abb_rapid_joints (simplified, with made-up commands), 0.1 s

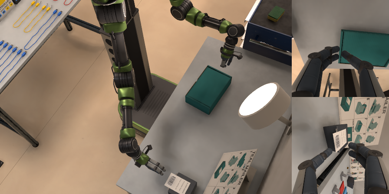R joints 56 16 62 20 -67 -63, 506 -608 124, 88 2 -47, 47 1 88, 40, tips 0 -29 145, 12 28 147, -12 28 146. L joints -5 10 90 39 -97 97, 522 117 181, 0 2 -100, -7 -100 -2, 4, tips 0 11 145, 12 -10 146, -12 -10 147. Torso joints 807. Base. Camera 898 -977 1832, -35 36 -86, 84 53 -12
T_ROB_R: MoveAbsJ [56.3,16.2,61.9,20.1,-67.0,-63.3], v10, fine, tool0;
T_ROB_R: g_MoveTo 40.3;
T_ROB_R: Set_thumb [0.0,-29.4,145.1];
T_ROB_R: Set_index [11.5,28.2,146.5];
T_ROB_R: Set_middle [-11.5,27.9,146.2];
T_ROB_L: MoveAbsJ [-4.7,9.9,89.7,39.2,-96.8,96.6], v10, fine, tool0;
T_ROB_L: g_MoveTo 3.8;
T_ROB_L: Set_thumb [0.0,10.9,145.3];
T_ROB_L: Set_index [11.5,-10.1,146.4];
T_ROB_L: Set_middle [-11.5,-9.9,146.6];
Set_torso [807.4];
Set_base [0.0,0.0,0.0];

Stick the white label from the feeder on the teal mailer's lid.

T_ROB_R: MoveAbsJ [56.3,16.4,61.3,20.2,-66.7,-63.4], v30, fine, tool0;
T_ROB_R: g_MoveTo 40.6;
T_ROB_R: Set_thumb [0.0,-29.2,145.1];
T_ROB_R: Set_index [11.5,28.0,146.6];
T_ROB_R: Set_middle [-11.5,28.0,146.1];
T_ROB_L: MoveAbsJ [-4.8,10.0,89.4,39.2,-96.5,96.4], v20, fine, tool0;
T_ROB_L: g_MoveTo 3.5;
T_ROB_L: Set_thumb [0.0,10.8,145.4];
T_ROB_L: Set_index [11.5,-10.5,146.8];
T_ROB_L: Set_middle [-11.5,-9.8,146.6];
Set_torso [800.6];
Set_base [0.1,0.0,0.0];
